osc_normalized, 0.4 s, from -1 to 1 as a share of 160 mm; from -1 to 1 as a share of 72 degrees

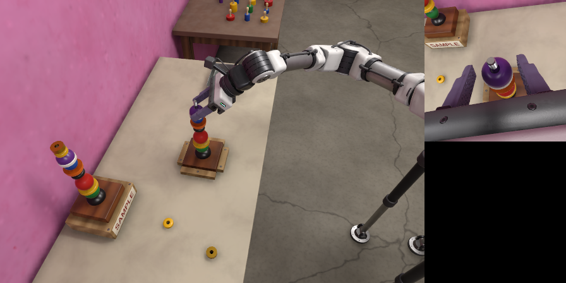R 878 -31 990, 76 12 -64, 15 -99 0, 60. Base. Camera 665 562 1612, 18 -60 -78, -98 -20 -7

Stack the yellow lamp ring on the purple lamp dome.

[-0.150, -0.024, 0.052, 0.000, 0.000, 0.000, -0.09, 0.000, 0.000, 0.000]
